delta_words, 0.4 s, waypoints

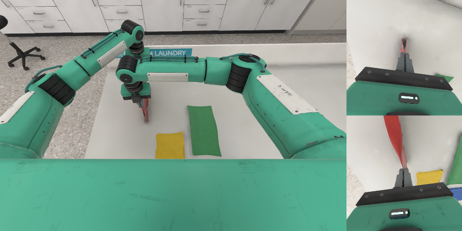R -146 554 373, 1 100 0, 100 -1 9, 2. L -168 554 592, -1 100 0, 100 1 9, 2. Base. Head 0 60. Camera 1493, 0 87 49, 100 0 0

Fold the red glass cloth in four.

R left 51 up 21 near 8 cw 3 close 1 L left 44 up 20 near 8 cw 3 close 2 B500500500 E500499
